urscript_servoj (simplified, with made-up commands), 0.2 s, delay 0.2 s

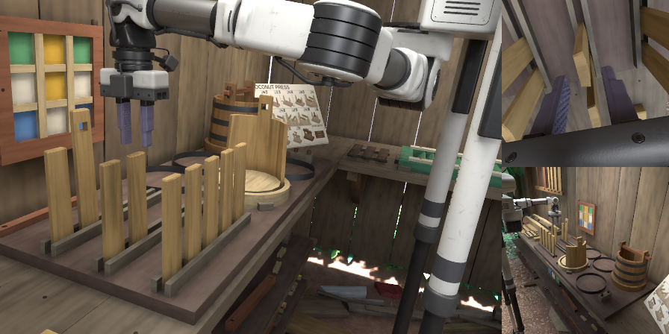R joints -79 98 85 96 80 97 75, 685 267 248, -6 0 -100, -100 5 6, 33. Torso joints 687. Base. Camera 277 889 430, 28 -92 -29, -94 -32 10
servoj([-1.3730, 1.7167, 1.4921, 1.6700, 1.4032, 1.6882, 1.3150])
rq_move(178)
set_torso([0.687])
set_base([0.000, 0.000, 0.0000])

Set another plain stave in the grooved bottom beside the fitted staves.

servoj([-1.3734, 1.7135, 1.4986, 1.6796, 1.4151, 1.6800, 1.3128])
set_base([0.000, 0.000, -0.0001])
